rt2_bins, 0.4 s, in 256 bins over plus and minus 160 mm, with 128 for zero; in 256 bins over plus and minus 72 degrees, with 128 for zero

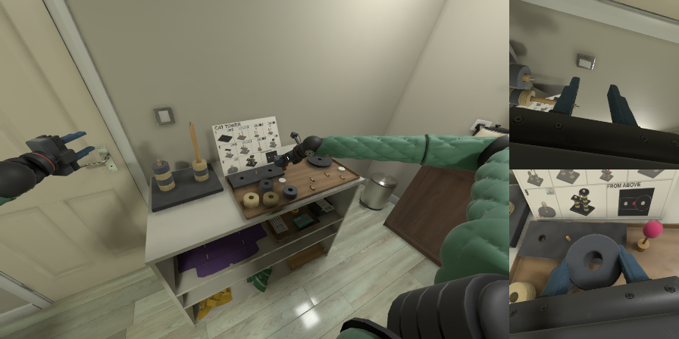R 795 -451 1004, 70 26 -67, 35 -94 0, 63. L 841 295 1220, 90 -43 0, 0 0 100, 44. Base. Head -22 34. Camera 143 -35 1467, 76 -31 -57, -38 -93 0

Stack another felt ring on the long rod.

0 152 185 171 128 128 128 132 128 128 128 128 128 128 154 128 128 128 128 128
